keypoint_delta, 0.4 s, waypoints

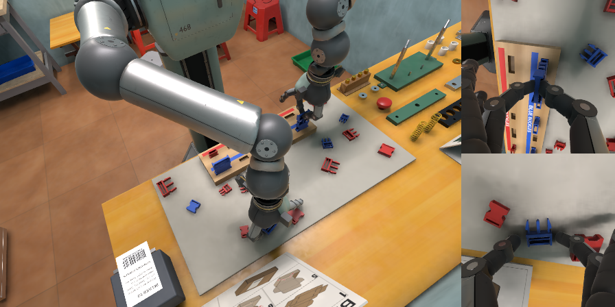R 19 616 222, 1 100 0, 70 0 71, 45, tips 0 -32 145, 23 99 132, 0 30 147, -23 97 134. L 150 548 524, -8 98 16, 49 18 -86, 0, tips 0 7 143, 23 -81 144, 0 -7 145, -23 -78 145. Base. Camera 646, -10 80 59, 99 12 0

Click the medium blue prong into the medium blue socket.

R500506501502499502497499495t500500500i500504496m500501500r500504497 L500506501499499500499499500t500474484i500499499m500540468r500500500 B500500500
